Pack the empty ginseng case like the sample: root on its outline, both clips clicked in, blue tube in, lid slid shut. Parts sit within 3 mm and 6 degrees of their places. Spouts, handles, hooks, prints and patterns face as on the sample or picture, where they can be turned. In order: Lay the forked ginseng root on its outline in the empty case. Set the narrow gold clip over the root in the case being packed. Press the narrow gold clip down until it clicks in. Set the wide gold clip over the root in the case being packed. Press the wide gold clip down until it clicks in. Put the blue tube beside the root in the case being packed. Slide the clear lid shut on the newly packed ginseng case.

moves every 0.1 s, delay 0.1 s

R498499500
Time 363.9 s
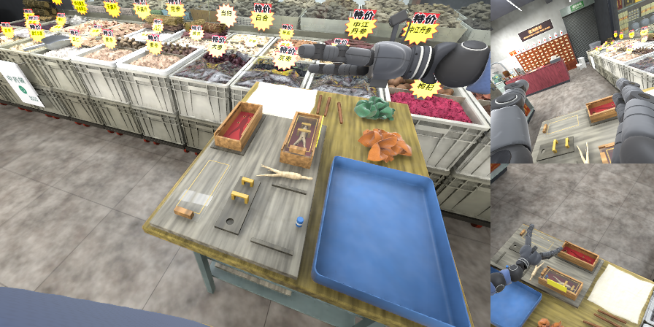C544 R536543378406507535534541584152t500408677i515590678m485590678e679523255

B498503500
B494510500
B488520500
B482530500
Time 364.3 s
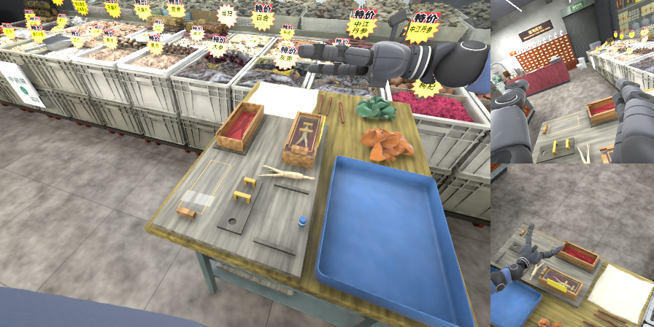C544 R536543378406507535534541584152t500408677i515590678m485590678e679523256

B477538500
B473545499
R500499499 B470550499
B468553500
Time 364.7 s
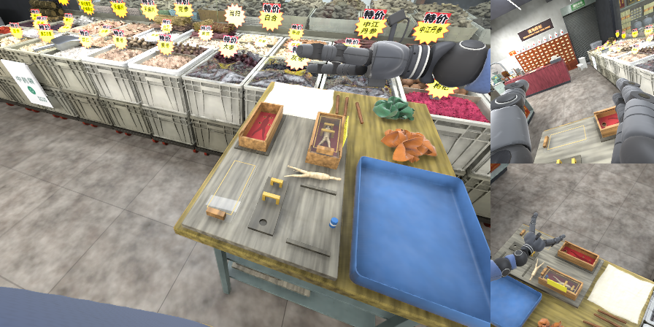C544 R536543378406507535534541584152t500408677i515590678m485590678e681523256

B467555500
B468554500
B469551500
B472546500
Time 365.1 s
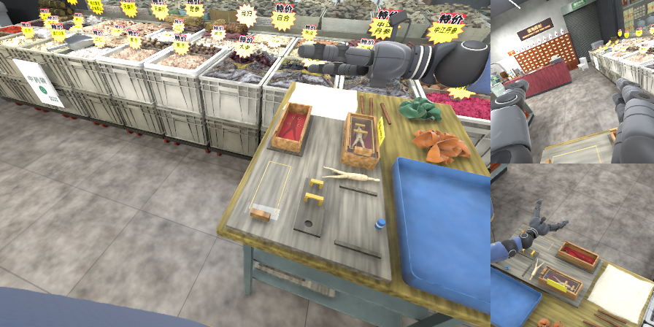C544 R536543378406507535534541584152t500408677i515590678m485590678e682523255

B476540500
B481532500
B487523500
B492513500
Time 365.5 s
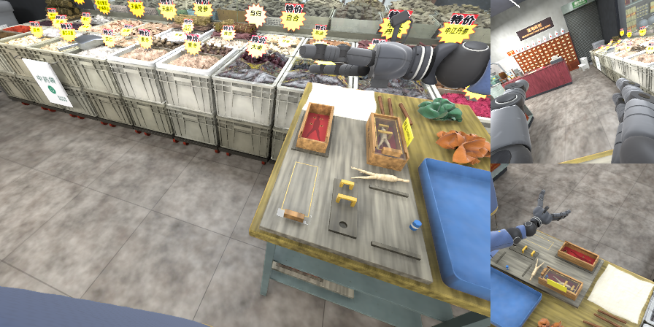C544 R537543378406507535534541584152t500408677i515590678m485590678e681523255

hold
hold
hold
hold
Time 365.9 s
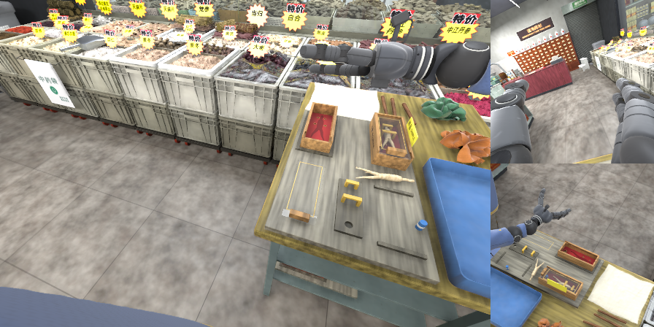C544 R537543378406506535534541584152t500408677i515590678m485590678e679523255

hold
hold
hold
hold
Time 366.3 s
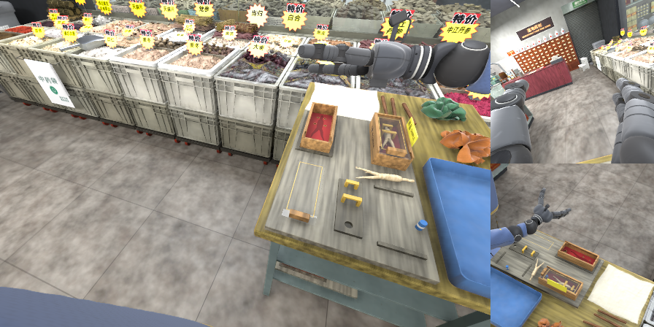C544 R536543378406507535534541584152t500408677i515590678m485590678e679523255

hold
hold
R501502500497500497500t500507500i500493500m500493500
R506506500493501494500t500512500i500488500m500488500
R513511499487503489500t500511500i500489500m500489500
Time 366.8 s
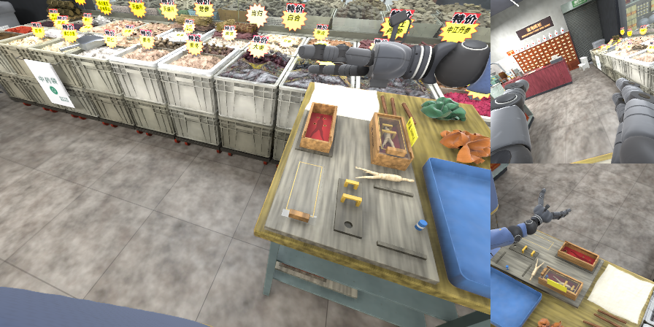C544 R537544378407509534535542584152t500410677i515588678m485588678e679522255

R519516499482504485500t500509499i500490499m500490499
R526520498479506481500t500507499i500489499m500489499
R531523497477508479500t500506500i500489500m500489500e483445489
R534525494476510478500t500506500i500488500m500488500e478443493
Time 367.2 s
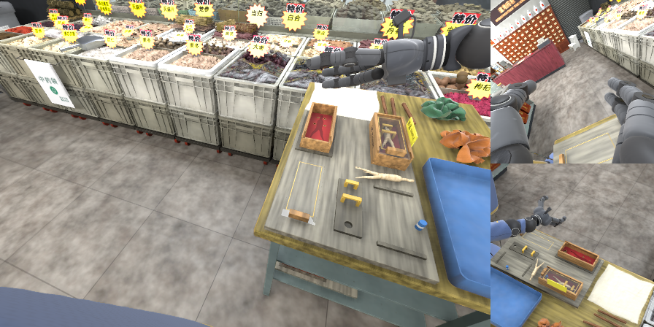C544 R546552378413536535550552569126t500424677i515572678m485572678e676507250

R538527493476511477500t500507500i500488500m500488500e474445498
R540528491477512477500t500508500i500488500m500488500e470449504
R541530490478513478500t500508500i500490500m500490500e468453508
R542532489480515478500t500509500i500495500m500495500
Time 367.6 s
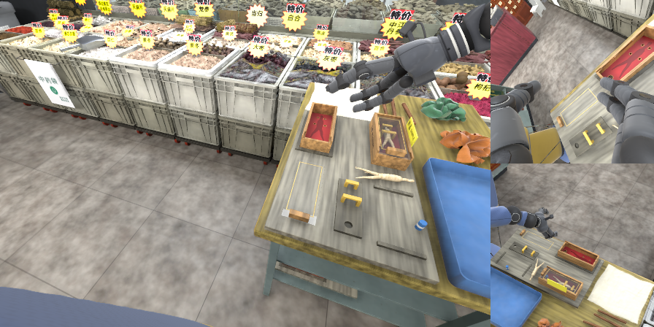C544 R564565375436572528575552540103t500432677i515558678m485558678e666485248

R543533488481516477500t500509500i500496500m500496500
R543533486481517477500t500510500
R542532486482517478500t500501500i500496500m500496500e459470528
R540529486485516479500t500509499i500489499m500489499e463478529
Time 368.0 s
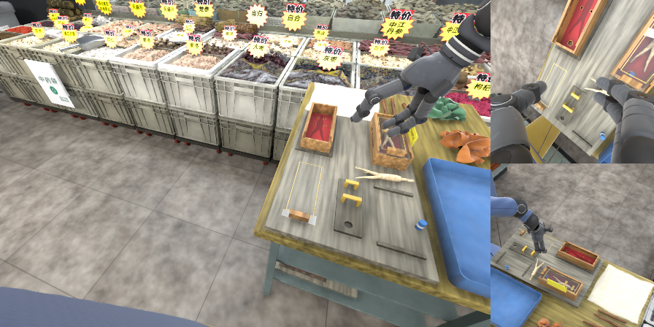C544 R585581370468593516595531507086t500443677i515552678m485552678e652469254

R534524486488515481500t500503500i500501500m500501500e478496529
R525517489491511485500i500503500m500503500e487503524
R516512493494507490500
R506505497497504494500
